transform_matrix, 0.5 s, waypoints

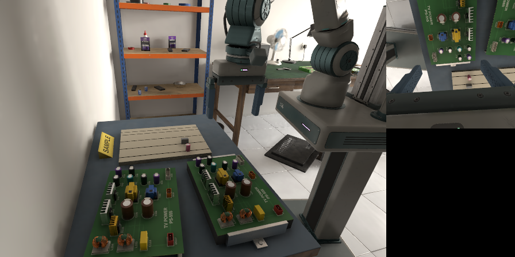R 461 275 218, 0 0 -100, 98 20 0, 110. Camera 592 774 423, -6 -89 -45, -100 5 4
matrix: -0.203 0.979 0.004 0.461 0.979 0.203 -0.001 0.275 -0.002 0.004 -1.000 0.218; gripper: 0.110

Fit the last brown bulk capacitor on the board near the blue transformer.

done
